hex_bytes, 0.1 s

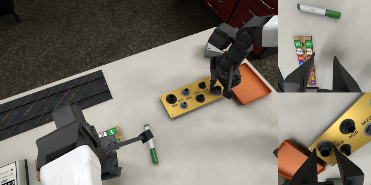R 288 576 319, -1 100 0, -98 -1 18, 47. L -73 510 63, 1 100 1, 20 1 -98, 51. Camera 612, -2 88 47, 100 3 0

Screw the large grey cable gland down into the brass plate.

8008008007FD7FD5625F380080080080080080051D
